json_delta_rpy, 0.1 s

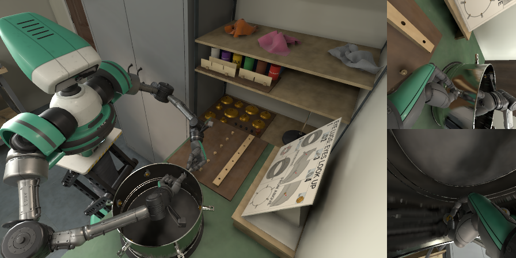R 467 -31 116, 24 97 0, -47 11 -87, 2, tips 18 34 106, 20 57 108, 7 44 63, -10 42 56, -22 42 51. L 483 10 116, -25 -97 0, -72 18 67, 0, tips 16 -38 123, 16 -53 125, 6 -45 63, -10 -43 56, -22 -42 51. Base. Camera 671 -489 833, -24 69 -68, 94 33 0

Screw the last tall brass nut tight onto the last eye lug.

{"right": {"position": {"x": -0.7, "y": -0.5, "z": 0.8}, "rotation": {"roll": 1.7, "pitch": 5.1, "yaw": 0.1}, "grip": 0.00}, "left": {"position": {"x": 0.2, "y": 0.0, "z": 0.8}, "rotation": {"roll": -2.2, "pitch": -8.4, "yaw": -0.1}}}
